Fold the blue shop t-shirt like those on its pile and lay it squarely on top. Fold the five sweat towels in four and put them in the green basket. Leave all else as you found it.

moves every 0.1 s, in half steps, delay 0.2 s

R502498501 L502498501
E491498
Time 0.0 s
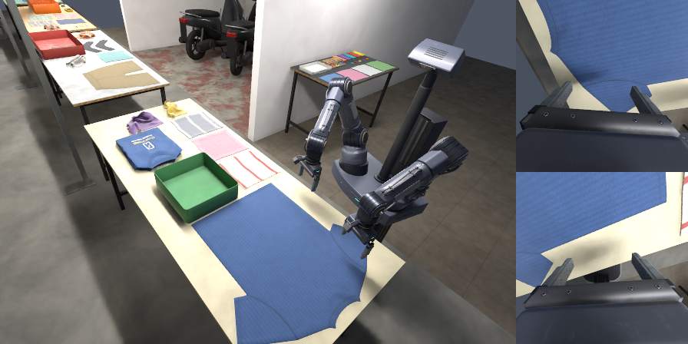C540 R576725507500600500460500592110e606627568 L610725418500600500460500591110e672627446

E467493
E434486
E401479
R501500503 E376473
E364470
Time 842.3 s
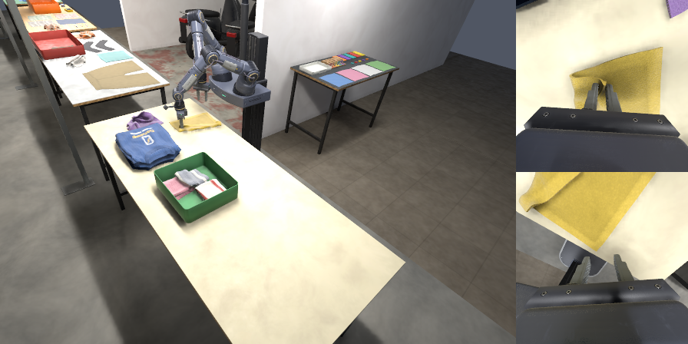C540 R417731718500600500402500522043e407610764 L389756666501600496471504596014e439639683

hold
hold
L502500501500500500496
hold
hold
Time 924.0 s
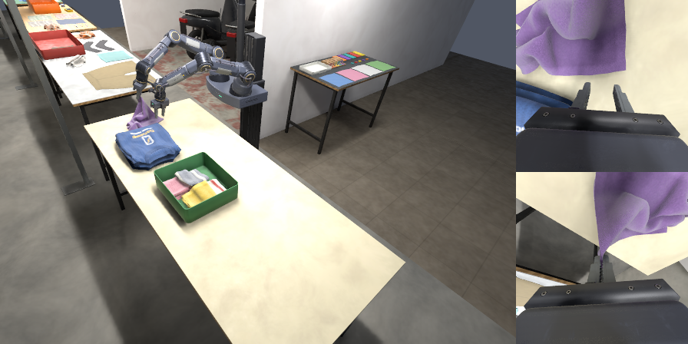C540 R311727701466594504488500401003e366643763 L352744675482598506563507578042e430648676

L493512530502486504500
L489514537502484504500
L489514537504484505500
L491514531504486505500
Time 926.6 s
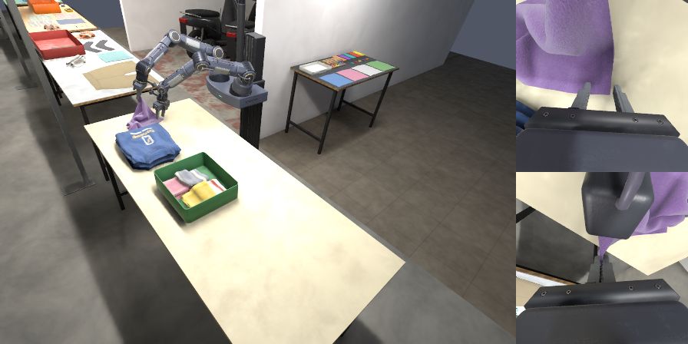C540 R311727701466594504488500401003e366643763 L347754688476597505547507588042e425650683

L498510499
hold
hold
hold
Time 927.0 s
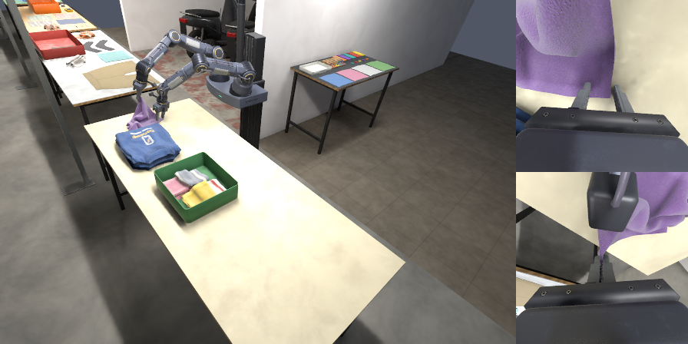C540 R311727701466594504488500401003e366643763 L347757688476597505547507588042e424653683

L502502501500500500497
hold
hold
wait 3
L500500500500500500496
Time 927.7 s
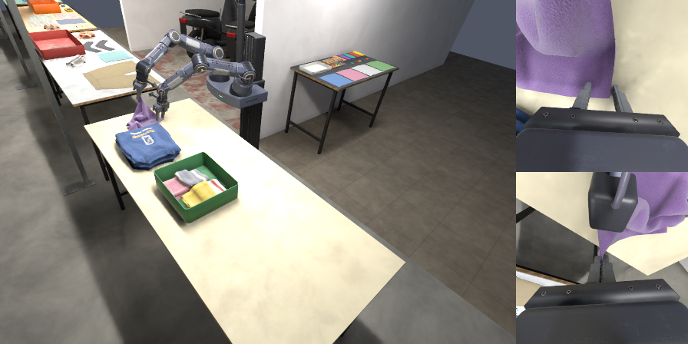C540 R311727701466594504489500401003e366643763 L347757688476597505547507588040e424653683

hold
L502500501
hold
L502500501499500502497
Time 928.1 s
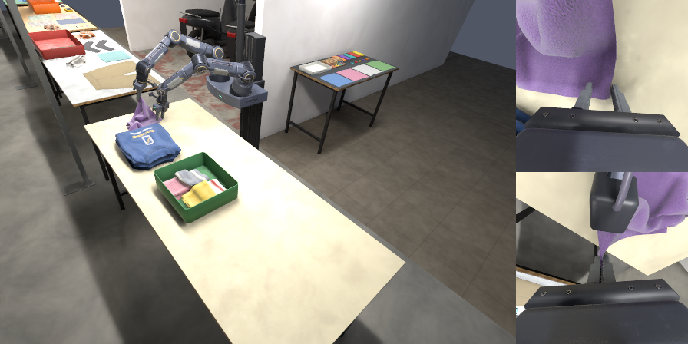C540 R311727701466594504488500401003e366643763 L346757688476597505547507588036e424653683

hold
hold
hold
L503500502503500500496
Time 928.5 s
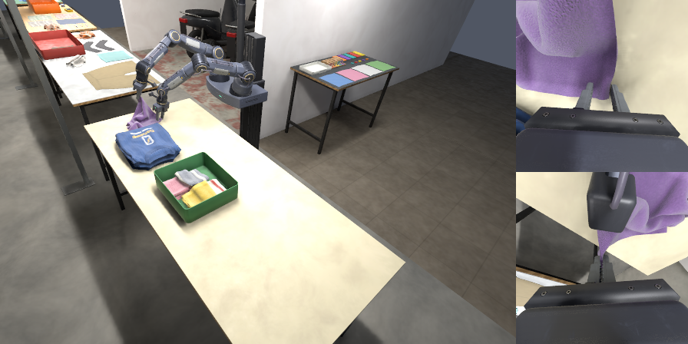C540 R311727701466594504488500401003e366643763 L346757688475597505547508588033e423653684

hold
hold
hold
L502502501500500500496
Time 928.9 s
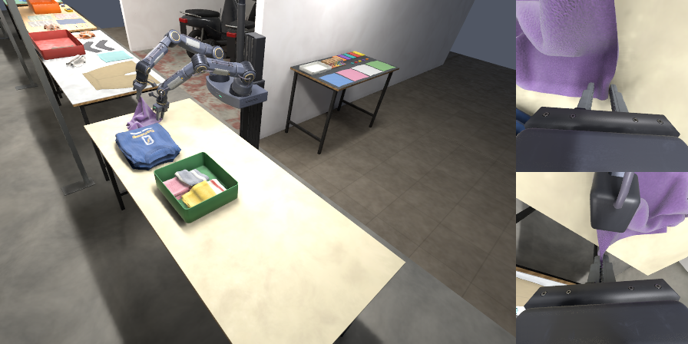C540 R311727701466594504488500401003e366643763 L346757688475597506547507588029e424653683

hold
L503500502
hold
L503502502500500500496
hold
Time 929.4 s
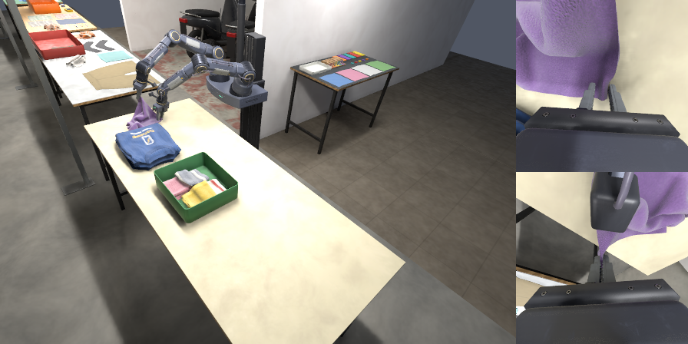C540 R311727701466594504488500401003e366643763 L346757688475597505547507588025e424653683

hold
hold
L504502501500500500496
hold
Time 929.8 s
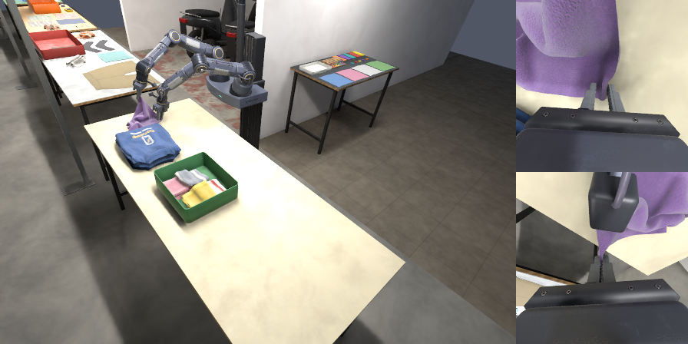C540 R311727701466594504488500401003e366643763 L346757688475597505547507588022e424653683

L503502502
L503502502501500498500
L503502502501500498496
hold
hold
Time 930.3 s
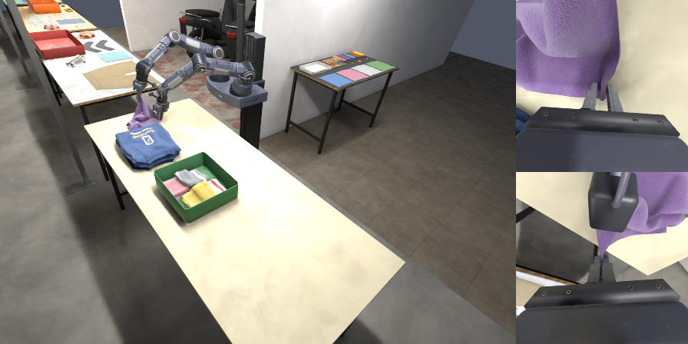C540 R311727701466594504488500401003e366643763 L346757688475597505547508588018e424653684

hold
L503502502500500500496
hold
hold
hold
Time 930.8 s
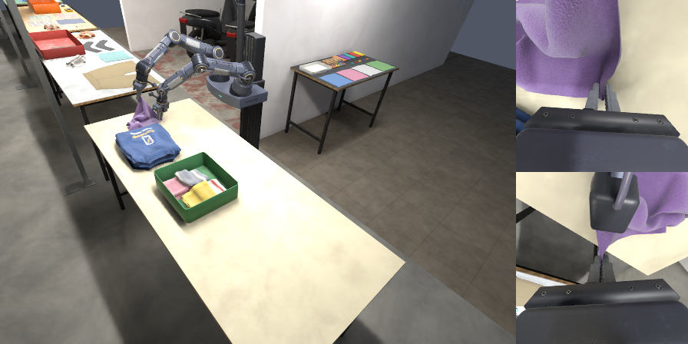C540 R311727701466594504488500401003e366643763 L346757688475597505547507588011e424653684

L504502501501500498497
hold
hold
hold
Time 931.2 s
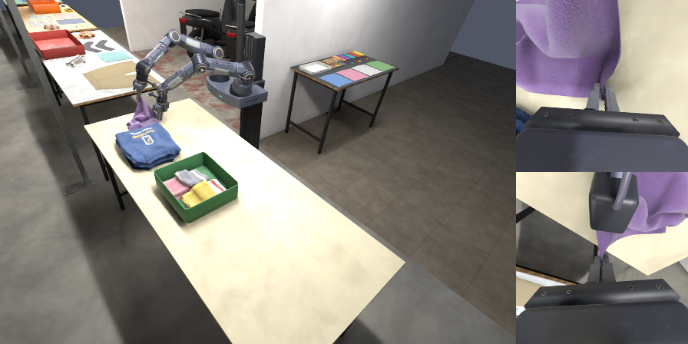C540 R311727701466594504488500401003e366643763 L346757688475597505547507588009e424653684

L503502502500500500497
hold
hold
hold
hold
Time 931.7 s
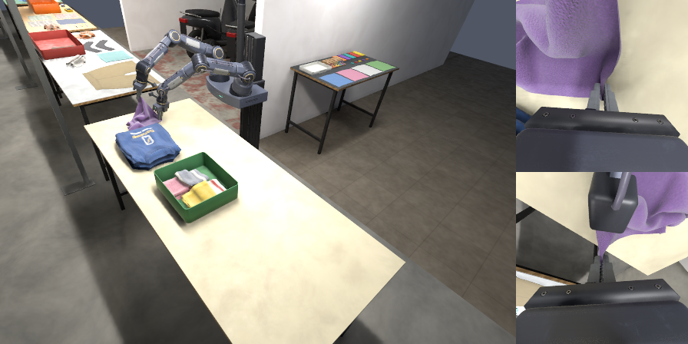C540 R311727701466594504488500401003e366643763 L346757688475597505547507588007e424653684

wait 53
R505494504500504500500 L506496499
R505488506500506500500 L510486497498502499500
R508480509500510500500 L516472495497502498500
R510472513500516500500 L520458493496502495500
R513464515500520500500 L523446490496504495500
R516460515500520500500 L524442488494506495490
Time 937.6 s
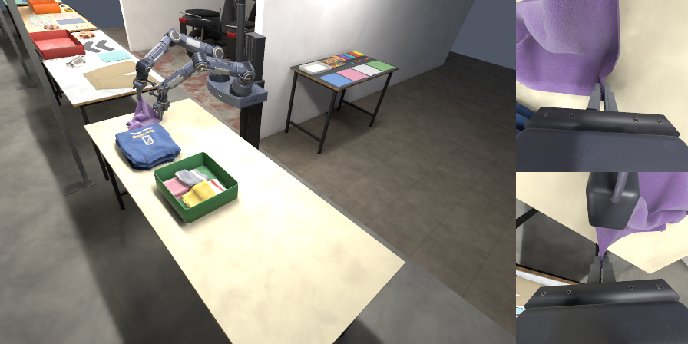C540 R312725702466594505484500401003e366641763 L348754687476597504548508588006e425650684

R518458516500520500500 L525438487494506495500
R518458516500520500500 L524438485494504495500
R519460515497520500500 L524436485494504495500
R519460512496520502500 L524438485494506495500
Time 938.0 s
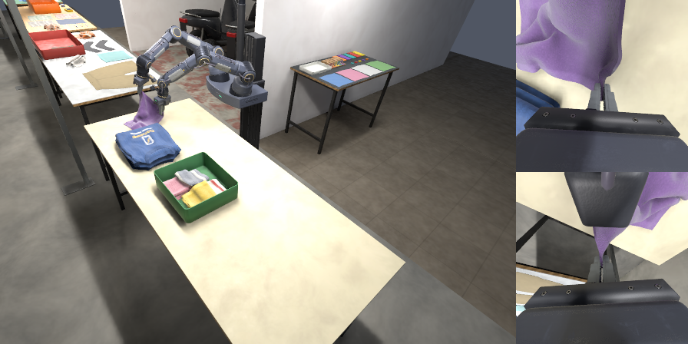C540 R314717705467594510470500405003e369636765 L353743685480598501551510586006e429640683

R520460510495518504500 L522440484495510496500
R521458509495518504500 L522438484495512496500
R521458509495518504500 L522438484494510498500
R521460509495516504500 L522438484494510498500
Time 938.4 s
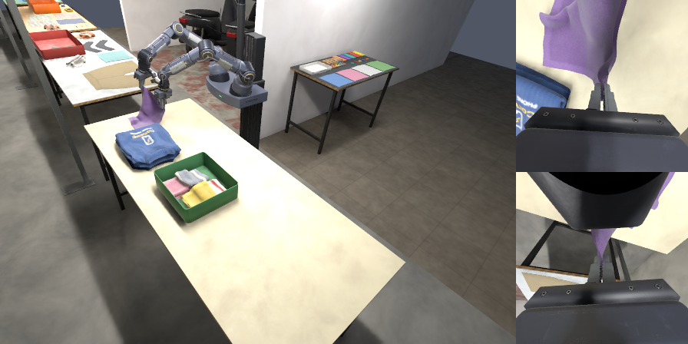C540 R318709707468594512457497410003e371630767 L357730681483598498555511583005e435632684

R521460509496516505500 L521436486494510498500
R522458507498516503500 L521438486497510498500
R522458507496518502500e510484510 L518438486496510499500
R520460507495518504500 L517436485494510498500
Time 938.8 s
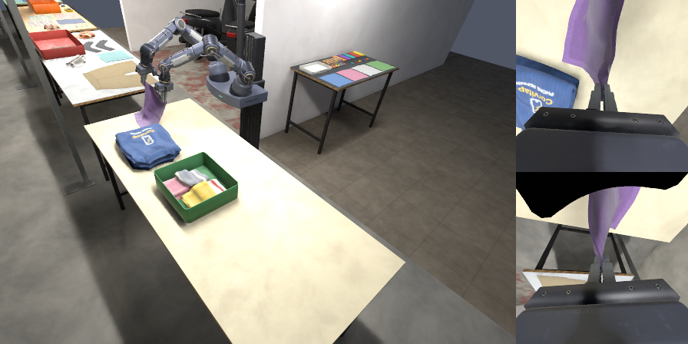C540 R322700709466593513447492416003e375624770 L361717678484599495561514578005e441624683

R518460509495516504500 L514436488494512498500
R520458507495514504500 L513434487496510499500
R518458506494512501500 L513438487496508499500
R518458506494512501500 L511436489496508499500
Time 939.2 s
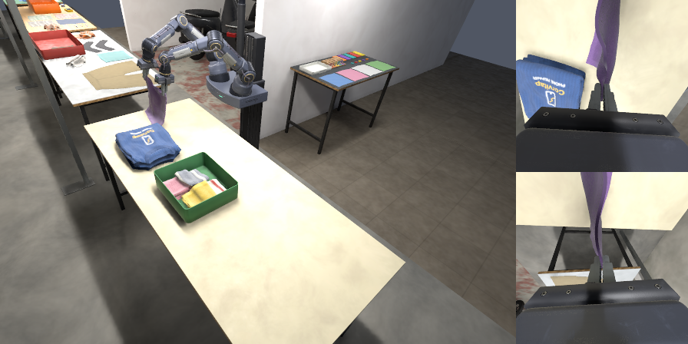C540 R326692710466593514437488423003e378619772 L364703675485599493567516572005e447619684

R516458505495512504500 L507434490496510499500
R519458505495512504500 L507434490494508501500
R518456506494512501500 L509434489494508501500
R516458505494512501500 L507438490494508501500
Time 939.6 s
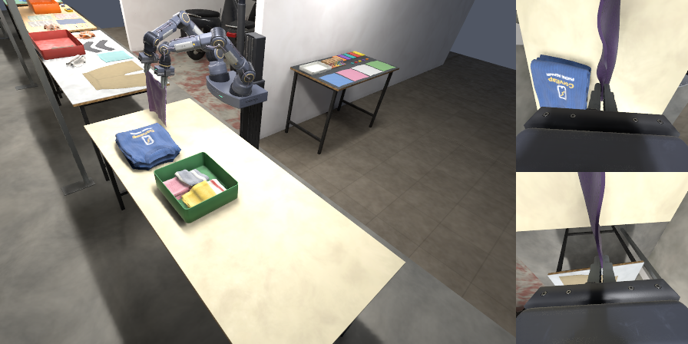C540 R329683711466593513431484430003e381615775 L366690672485598491572517567005e452615685

R515462504496510502500 L503440492496508499500
R512468504496508502500 L502448494497506500500
R509476504496506502500 L502464497497504500500
R508484503499506502500 L501478498497504500500
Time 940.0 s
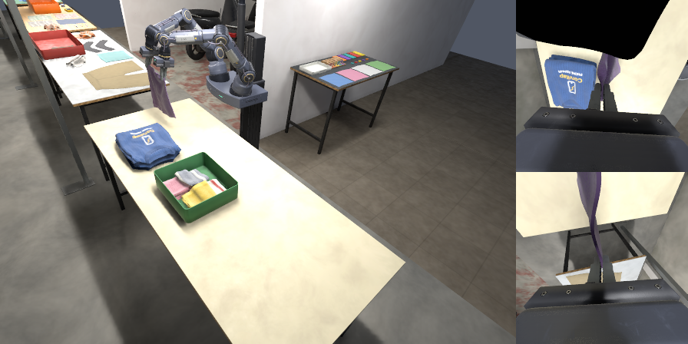C540 R333675712466593512425481436003e384612777 L368676670484598488575520563005e455612686

L503488500
R502498501500500500500
L502498501
hold
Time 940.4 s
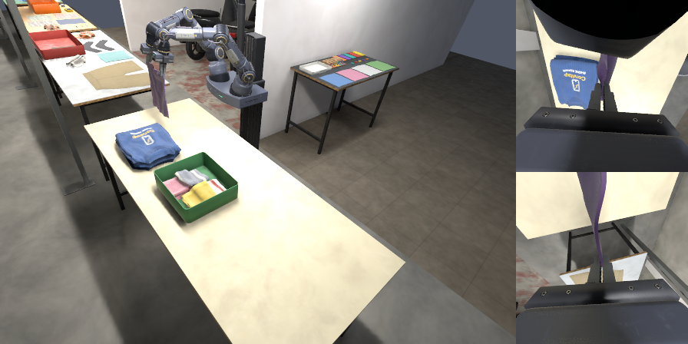C540 R334671712465593512423479440003e385611777 L368671669484598487577521560005e455611687

hold
hold
hold
hold
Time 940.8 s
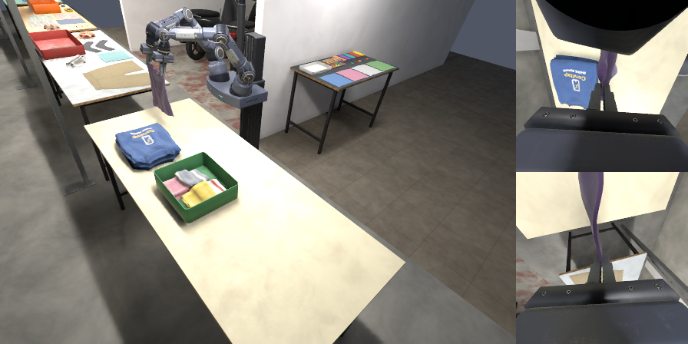C540 R334671713465593512423479439003e385611778 L368671669484598487577521560005e455611687

hold
hold
hold
hold
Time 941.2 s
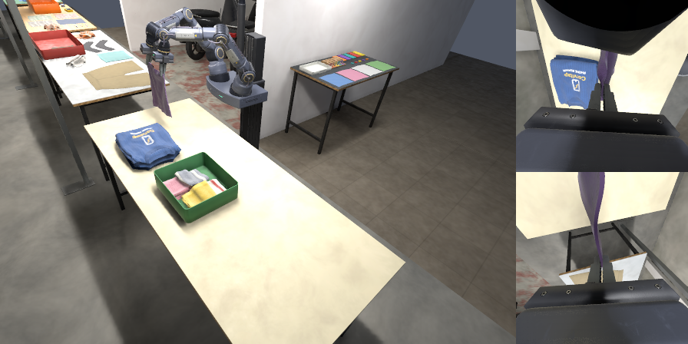C540 R334671712465593512423479439003e385611778 L368671669484598487577521560005e455611687

hold
hold
hold
hold
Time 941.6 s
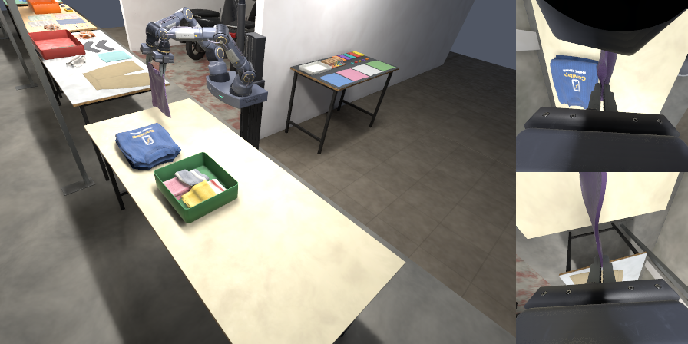C540 R334671712465593512423479439003e385611777 L368671669484598487577521560005e455611687

hold
hold
hold
hold
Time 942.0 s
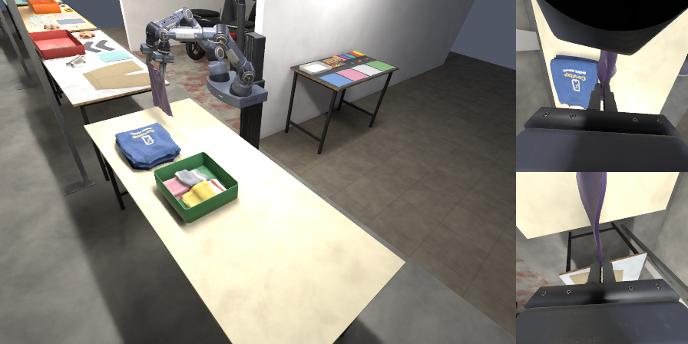C540 R334671712465593512423479439003e385611777 L368671669484598487577521560005e455611687

hold
hold
hold
hold
